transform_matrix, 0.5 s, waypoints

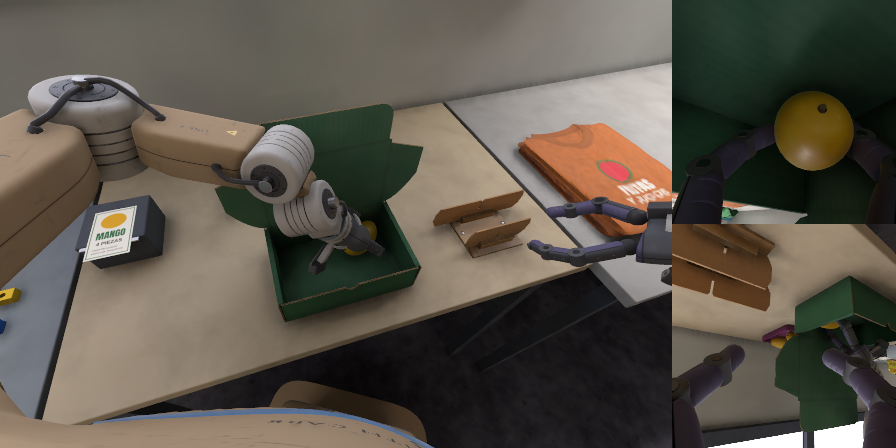R 421 -234 175, 37 70 -62, -88 47 0, 63, tips 0 -40 146, 0 40 147. L 433 28 31, 42 -34 -84, 48 87 -12, 47, tips 0 52 148, 0 -12 144. Base. Head 13 52. Camera 99 15 525, 59 14 -80, 22 -97 0
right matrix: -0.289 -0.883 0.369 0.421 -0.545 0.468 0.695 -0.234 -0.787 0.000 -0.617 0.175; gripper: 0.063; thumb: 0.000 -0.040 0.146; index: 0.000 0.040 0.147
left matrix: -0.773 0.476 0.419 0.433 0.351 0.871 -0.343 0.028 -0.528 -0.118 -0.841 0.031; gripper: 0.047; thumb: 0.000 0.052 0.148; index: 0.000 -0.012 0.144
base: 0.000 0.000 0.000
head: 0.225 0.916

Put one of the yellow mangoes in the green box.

right matrix: -0.289 -0.883 0.369 0.421 -0.546 0.469 0.694 -0.234 -0.786 -0.001 -0.618 0.175; gripper: 0.064; thumb: 0.000 -0.041 0.146; index: 0.000 0.040 0.146
left matrix: -0.773 0.477 0.418 0.433 0.352 0.871 -0.342 0.028 -0.528 -0.118 -0.841 0.031; gripper: 0.054; index: 0.000 -0.018 0.143
base: 0.000 0.000 -0.001
